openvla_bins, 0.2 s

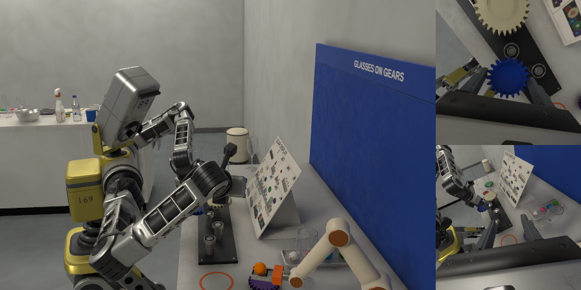R 32 117 1017, 23 22 95, 97 6 -25, 52. L -77 222 1410, 21 85 48, 71 21 -68, 85. Base. Camera 769, -2 -95 -31

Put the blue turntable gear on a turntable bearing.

128 128 128 128 128 128 120 136 128 136 131 128 128 175 128 128 128
